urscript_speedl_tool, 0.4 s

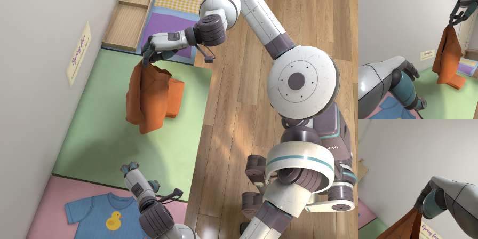R -49 1097 893, -55 83 -8, -83 -55 -9, 0, tips 12 61 146, 28 58 150, 9 56 79. L -42 1309 563, 16 81 56, 79 24 -56, 70, tips 21 -14 154, 29 -105 155, 6 -104 154. Base. Camera 2389, 5 85 52, 100 -6 0

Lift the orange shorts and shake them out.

speedl(in_tool([-0.020, 0.029, -0.031, -0.04, 0.03, -0.06]), a=5) # right
rq_move(255) # right
set_thumb([0.000, 0.000, 0.000]) # right
set_index([0.000, 0.000, 0.000]) # right
set_middle([0.000, 0.000, 0.000]) # right
speedl(in_tool([0.009, -0.014, 0.003, 0.01, 0.07, 0.05]), a=5) # left
rq_move(105) # left
set_thumb([0.000, -0.003, 0.000]) # left
set_index([0.000, 0.006, 0.000]) # left
set_middle([0.000, 0.003, 0.000]) # left
set_base([0.000, 0.000, 0.000])
